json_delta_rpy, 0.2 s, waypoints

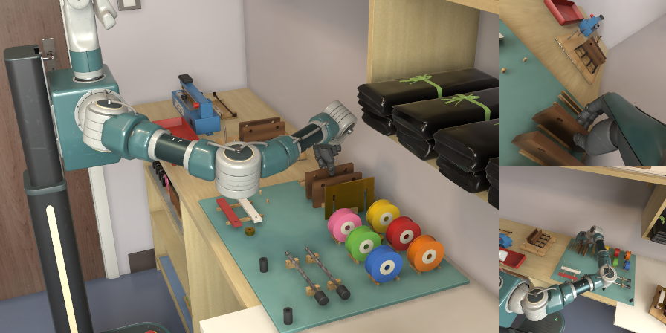R 629 -173 89, 25 4 -97, -1 100 4, 7, tips 15 36 125, 24 58 126, 6 59 125, -10 41 58, -21 40 52. Base. Camera -57 -1569 833, 28 86 -43, 94 -33 -4

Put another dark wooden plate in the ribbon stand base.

{"arm": {"position": {"x": -17.2, "y": 101.5, "z": 20.0}, "grip": 0.00, "thumb": {"thumb_x": 2.1, "thumb_y": 14.1, "thumb_z": -4.3}, "index": {"index_x": -1.4, "index_y": -6.8, "index_z": -2.0}, "middle": {"middle_x": -0.3, "middle_y": -4.9, "middle_z": -2.3}, "ring": {"ring_x": -0.1, "ring_y": 0.3, "ring_z": -0.6}, "little": {"little_x": 0.4, "little_y": 0.0, "little_z": -0.3}}, "base": {"forward": 0.0, "left": -0.1, "turn_left": 0.0}}
